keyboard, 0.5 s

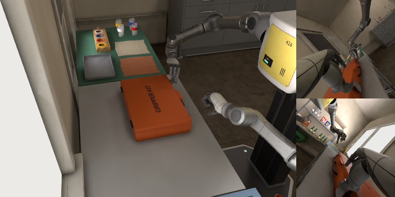R 162 849 1249, -7 80 -60, 9 -59 -80, 35, tips 13 15 134, 16 86 136, 6 47 80, -11 44 71. L 284 775 926, -35 80 48, 31 58 -75, 35, tips 13 -15 134, 17 -86 135, 7 -47 80, -11 -44 71. Base. Camera 938, 0 62 79, 100 0 0

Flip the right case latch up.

R> d9 r9 w11 thumb 0 -1 0 L> d4 r7 s9
